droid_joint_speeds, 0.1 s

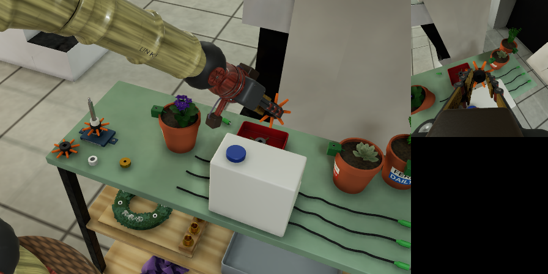R joints 23 -10 36 104 1 5 -10, 619 -244 315, 65 -27 -71, -28 -95 10, 32. Torso joints 268. Base. Camera -65 -453 914, 62 34 -70, 49 -87 1

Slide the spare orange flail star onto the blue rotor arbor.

[-0.34, -0.25, 0.04, 0.26, 0.24, -0.10, 0.12, 0.79, 0.000, 0.000, 0.000, 0.00]
